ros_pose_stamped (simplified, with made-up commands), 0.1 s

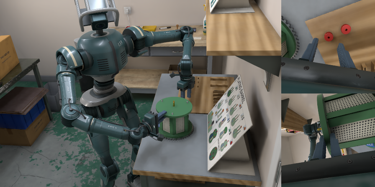R 475 40 138, -17 98 -1, 0 -1 -100, 12. L 373 304 76, 0 0 -100, -14 99 0, 47. Base. Camera 1310 -680 905, -71 50 -50, 62 78 -8
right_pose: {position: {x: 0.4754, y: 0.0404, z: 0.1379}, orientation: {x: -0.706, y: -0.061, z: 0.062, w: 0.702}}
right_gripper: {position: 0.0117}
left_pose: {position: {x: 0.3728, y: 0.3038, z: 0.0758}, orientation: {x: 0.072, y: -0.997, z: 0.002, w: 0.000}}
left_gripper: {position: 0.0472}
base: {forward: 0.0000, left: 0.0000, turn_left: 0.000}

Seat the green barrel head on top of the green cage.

right_pose: {position: {x: 0.4754, y: 0.0410, z: 0.1358}, orientation: {x: -0.704, y: -0.060, z: 0.062, w: 0.705}}
right_gripper: {position: 0.0003}
left_pose: {position: {x: 0.3727, y: 0.3038, z: 0.0759}, orientation: {x: 0.072, y: -0.997, z: 0.002, w: 0.000}}
